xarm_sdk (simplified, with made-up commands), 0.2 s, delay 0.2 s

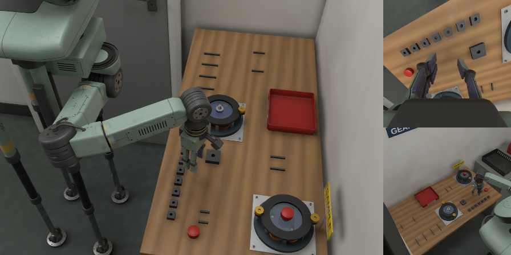R 566 -211 118, 0 1 -100, 40 91 1, 47. Base. Camera 666 -957 1140, -10 65 -76, 99 15 0
arm.set_servo_cartesian([566.5, -211.4, 118.3, 179.7, -0.3, 156.2])
arm.set_gripper_position(332)
base.move(0.0, 0.0, 0.0)

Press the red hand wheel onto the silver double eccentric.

arm.set_servo_cartesian([575.0, -287.1, 118.9, 180.2, 0.0, 173.6])
base.move(-0.1, -0.2, 0.0)
